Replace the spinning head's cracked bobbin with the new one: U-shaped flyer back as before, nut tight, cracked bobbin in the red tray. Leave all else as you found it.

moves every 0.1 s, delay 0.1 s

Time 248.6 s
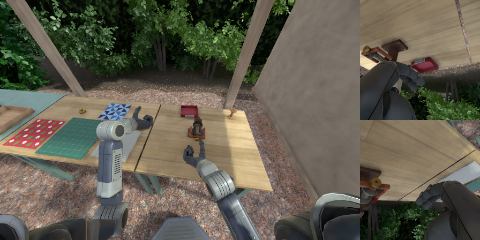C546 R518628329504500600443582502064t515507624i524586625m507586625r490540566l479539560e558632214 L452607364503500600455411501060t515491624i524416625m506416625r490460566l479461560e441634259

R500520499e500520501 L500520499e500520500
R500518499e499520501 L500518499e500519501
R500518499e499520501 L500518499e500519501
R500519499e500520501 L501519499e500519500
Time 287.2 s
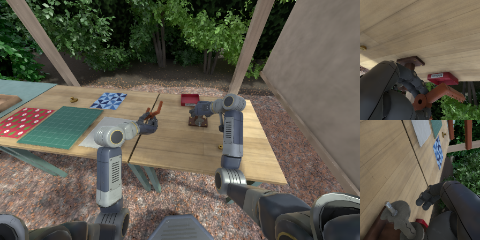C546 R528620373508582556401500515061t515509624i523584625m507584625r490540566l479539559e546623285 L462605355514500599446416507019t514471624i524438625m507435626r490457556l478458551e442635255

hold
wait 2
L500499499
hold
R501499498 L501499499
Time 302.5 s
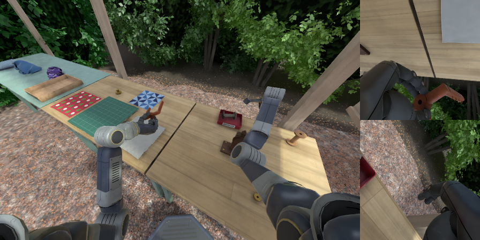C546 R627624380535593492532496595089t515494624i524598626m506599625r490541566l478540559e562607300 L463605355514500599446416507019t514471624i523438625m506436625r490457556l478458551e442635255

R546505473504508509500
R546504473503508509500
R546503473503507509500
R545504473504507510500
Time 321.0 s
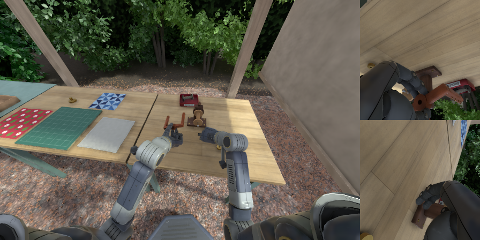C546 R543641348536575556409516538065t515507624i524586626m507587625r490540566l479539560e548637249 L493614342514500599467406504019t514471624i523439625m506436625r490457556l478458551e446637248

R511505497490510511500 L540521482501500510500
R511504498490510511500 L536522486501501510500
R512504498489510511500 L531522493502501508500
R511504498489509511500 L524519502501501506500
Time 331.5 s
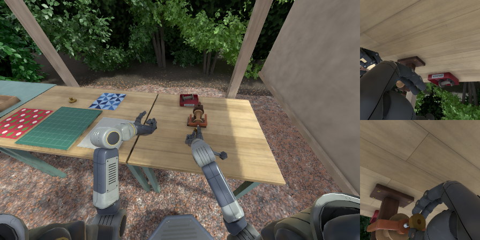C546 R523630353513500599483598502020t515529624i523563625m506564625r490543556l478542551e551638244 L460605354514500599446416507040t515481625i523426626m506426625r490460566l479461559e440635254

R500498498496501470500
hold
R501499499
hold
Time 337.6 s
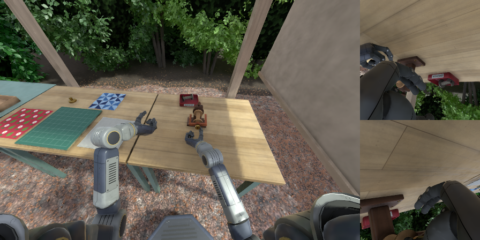C546 R521639359514500599433574509048t518514625i523576625m507576625r490540566l478539560e552638236 L460605354514500599446416507040t515481625i523426626m506426625r490460566l479461559e440635254

R487495500499499489500t495504499
R492489500499500489500t494501500
R497486500499500490500t495498500
R503486500499500490500t496495501
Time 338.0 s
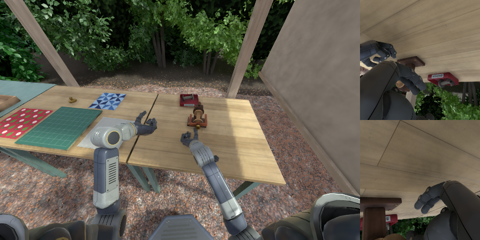C546 R516639359514500599446584508038t516524623i523576625m507576625r490540566l478539560e552638241 L460605354514500599446416507040t515481625i523426626m506426625r490460566l479461559e440635254

R508487499499500489500t498494501
R512490498498500489500t500493501
R515494498498500490500t502494501
R517499497498501490500t503496500
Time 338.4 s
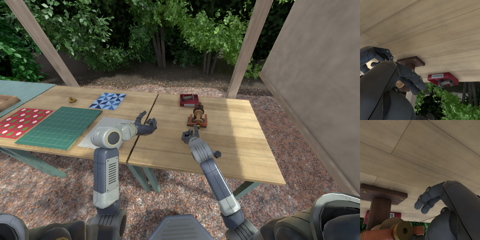C546 R519633359513500599461592506043t511519624i523576625m507576625r490540566l478539560e551638245 L460605354514500599446416507040t515481625i523426626m506426625r490460566l479461559e440635254

R517505497499501490500t504497500
R513511498499500490500t505500500
R509514498498500490500t504502500
R504515498498500490500t504505500
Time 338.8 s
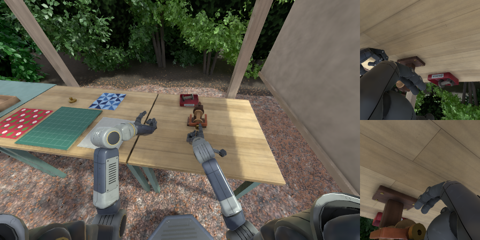C546 R526635358514499599476597504050t513511624i523576625m507576625r490540566l478539560e551638244 L460605354514500599446416507040t515481625i523426626m506426625r490460566l479461559e440635254

R498515499498500489500t502507500
R493512500499500489500t499509500
R489508501499500490500t497508500
R487501501499499490500t494506499
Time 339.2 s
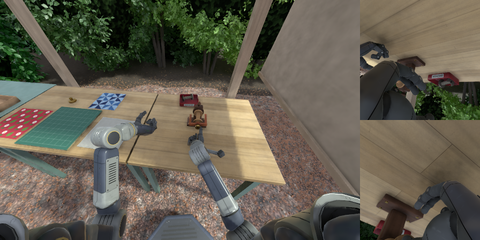C546 R526641358514500599492600501046t521516625i523576625m507576625r490540566l478539560e551638244 L460605354514500599446416507040t515481625i523426626m506426625r490460566l479461559e440635254

R487494501499499489500t494502499
R490488501499500489500t494498500
R494484501499500490500t495495500
R500483500499500490500t497492501
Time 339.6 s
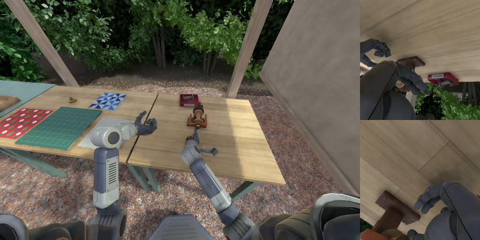C546 R522640358514500599508600499036t515525623i523576625m507576625r490540566l478539560e549637249 L460605354514500599446416507040t515481625i523426626m506426625r490460566l479461559e440635254

R507484499498500490500t500492501
R512488498498500490500t502493501
R515492497499500489500t503496500
R516497497499501489500t504498500
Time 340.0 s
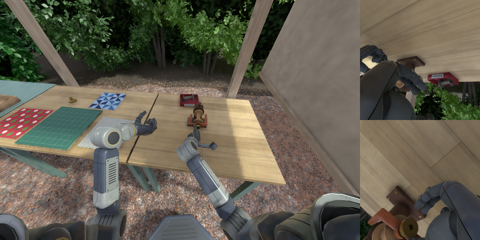C546 R524634358513500599523597497045t510516624i523576625m507576625r490540566l478539560e548637253 L460605354514500599446416507040t515481625i523426626m506426625r490460566l479461559e440635254

R516503497499501490500t505500500
R514508497498500490500t504503500
R511512498498500490500t503506500
R506514499499500490500t501508500
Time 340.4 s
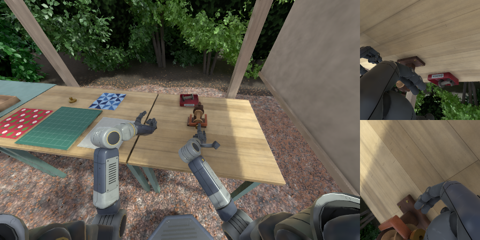C546 R530634358514500599539592495052t516510624i523576625m507576625r490540566l478539560e549637251 L460605354514500599446416507040t515481625i523426626m506426625r490460566l479461559e440635254

R500515499499500489500t498509500
R494511500498500489500t496508500
R488506501498499490500t494504500
R486500502499499490500t494501500
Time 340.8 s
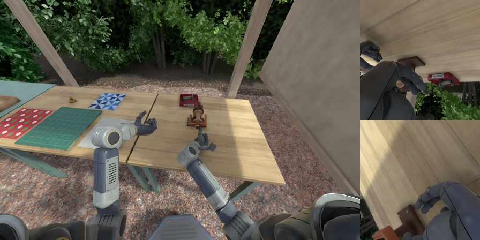C546 R532640358514500599553584492042t520520624i523576625m507576625r490540566l478539560e549637250 L460605354514500599446416507040t515481625i523426626m506426625r490460566l479461559e440635254

R486494502499500489500t494497500
R488488501499500489500t495494500
R491484501499500490500t498492500
R497483500499500490500t500491501
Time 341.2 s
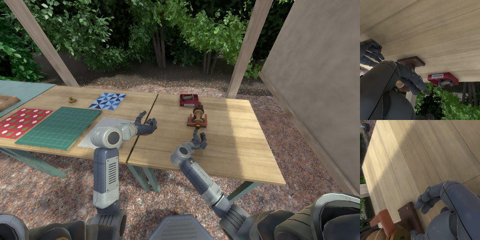C546 R527638358514500599566574491037t512524624i523576625m507576625r490540566l478539560e547636255 L460605354514500599446416507040t515481625i523426626m506426625r490460566l479461559e440635254

R503483499499500490500t503493501e495499503
R504488499499500493500t504495501
Rt505498500
R501500499t503501500
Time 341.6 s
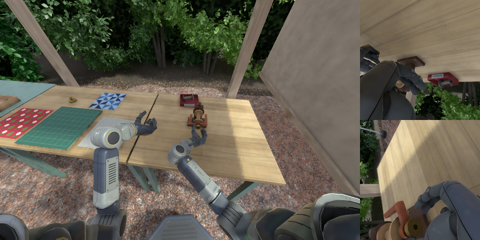C546 R527632358514500599576564490047t513515625i523576625m507576625r490540566l478539560e546636257 L460605354514500599446416507040t515481625i523426626m506426625r490460566l479461559e440635254

Rt501503500
R501500499
R505497498t500503500
R511495497t500503500
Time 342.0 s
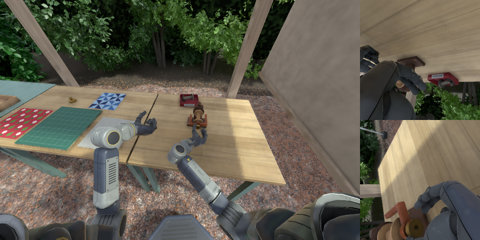C546 R527632358514500599576564490047t514515625i523576625m507576625r490540566l478539560e546636257 L460605354514500599446416507040t515481625i523426626m506426625r490460566l479461559e440635254

R516499497t501504500
R517504497t502506499
R514510497t501508499
R510515498t499509499
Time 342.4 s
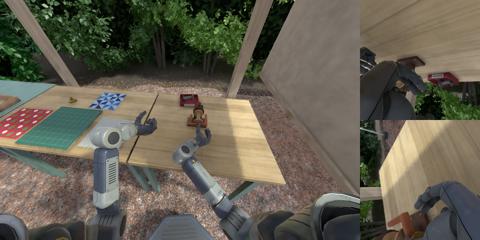C546 R533631358514499599576564490049t518513625i523576625m507576625r490540566l478539560e548637254 L460605354514500599446416507040t515481625i523426626m506426625r490460566l479461559e440635254

R502517499t497507499
R495516500t494505499
R488510501
R484504502t495498500
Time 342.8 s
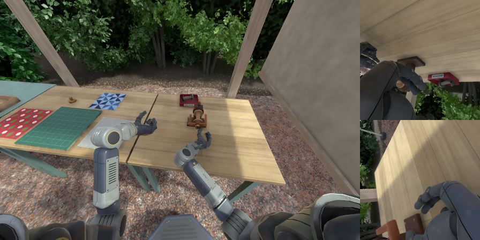C546 R533638357514500599576564489038t517523623i523576625m507576625r490540566l478539560e548637252 L460605354514500599446416507040t515481625i523426626m506426625r490460566l479461559e440635254

R484497502t497496501
R486491501t498494501
R491486501t500493501
R496484500t502493501
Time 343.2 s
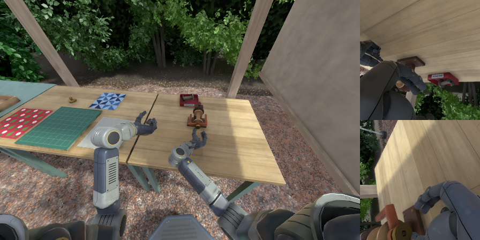C546 R527637358514500599576564490040t511522624i523576625m507576625r490540566l478539560e546636255 L460605354514500599446416507040t515481625i523426626m506426625r490460566l479461559e440635254

R503485499t504494501
R509488498t505496501
R514493497t504499500
R517499497
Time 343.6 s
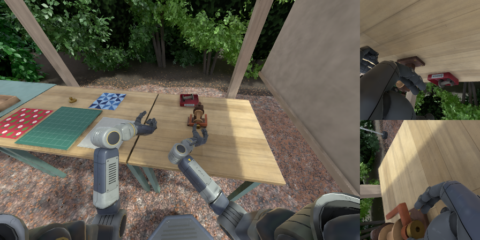C546 R528631358514500599576564490049t513513625i523576625m507576625r490540566l478539560e546636257 L460605354514500599446416507040t515481625i523426626m506426625r490460566l479461559e440635254

R515506497t502503500
R513511498t501506500
R507515499t499508500
R501517499t497509499
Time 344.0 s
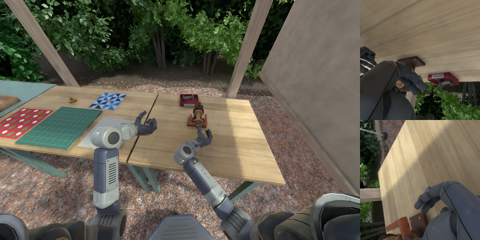C546 R534633358514499599576564490049t520512625i523576625m507576625r490540566l478539560e548637253 L460605354514500599446416507040t515481625i523426626m506426625r490460566l479461559e440635254

R493515500t493507499
R487510501t492503499
R483503502t493499500
R482497502t495496500
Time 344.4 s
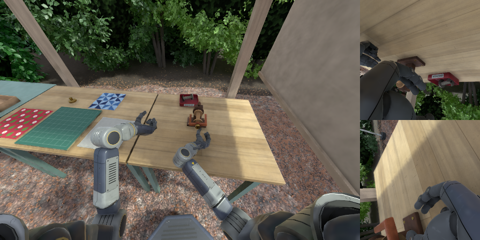C546 R532639358514500599576564489038t516524623i523576625m507576625r490540566l478539560e548637252 L460605354514500599446416507040t515481625i523426626m506426625r490460566l479461559e440635254

R484490502t497493501
R489485501t499492501
R497484500t502492501
R504485499t503494501
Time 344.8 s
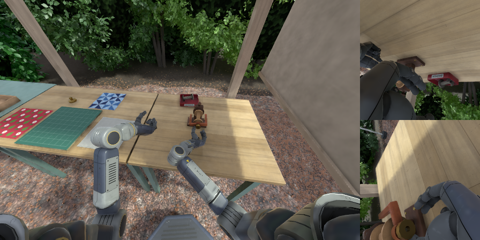C546 R526635358514500599576564490043t510519624i523576625m507576625r490540566l478539560e546636257 L460605354514500599446416507040t515481625i523426626m506426625r490460566l479461559e440635254

R510489498t505497501
R514494497t504499500
R516500497t504502500
R515506497t503504500
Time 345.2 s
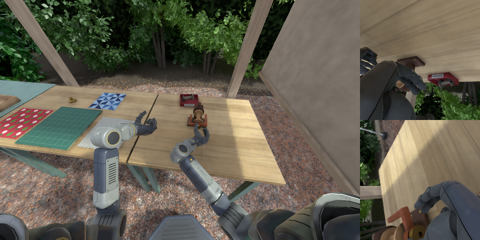C546 R530631358514500599576564490051t515511625i523576625m507576625r490540566l478539560e547636256 L460605354514500599446416507040t515481625i523426626m506426625r490460566l479461559e440635254

R512512498t501507500
R507516498t499509499
R506514498t496509499
R507507498t493507499
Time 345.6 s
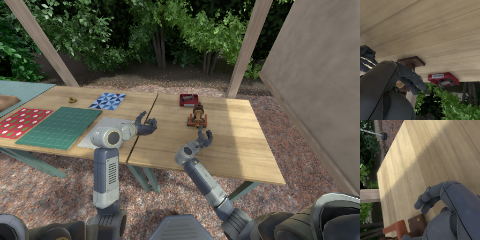C546 R535635358514500599576564489045t521517624i523576625m507576625r490540566l478539560e548637252 L460605354514500599446416507040t515481625i523426626m506426625r490460566l479461559e440635254

R504493499t494503500
R497481499t498499500
R488479500t500497500
R480483502
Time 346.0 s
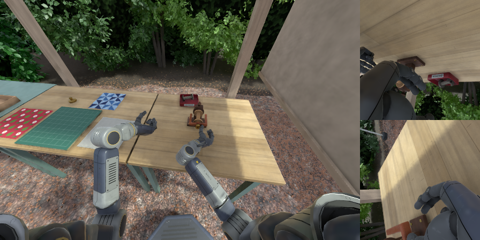C546 R535631357514500599576564489042t514520624i523576625m507576625r490540566l478539560e549637251 L460605354514500599446416507040t515481625i523426626m506426625r490460566l479461559e440635254

R476493503
R474502502
R483504501500500497500
R494501500499500494500
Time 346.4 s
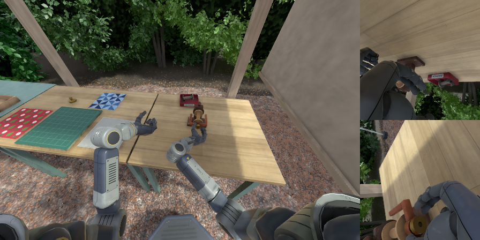C546 R525629359514500599576564489044t514518624i523576625m507576625r490540566l478539560e545635259 L460605354514500599446416507040t515481625i523426626m506426625r490460566l479461559e440635254

R500500499499500495500
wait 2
R500499499
Rt501502500i500497500m500497500
Rt501505500i500495500m500495500
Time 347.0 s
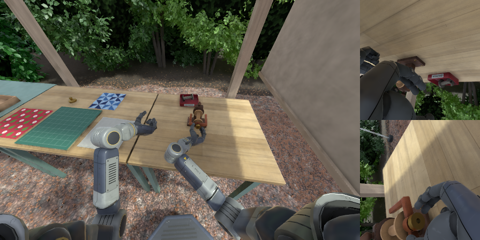C546 R524630359514500599580559489044t514518624i523576625m507576625r490540566l478539560e544635260 L460605354514500599446416507040t515481625i523426626m506426625r490460566l479461559e440635254

Rm500495500
Ri500495500m500495500
Rt500503500i500495500m500495500
Rt500503500i500495500m500495500
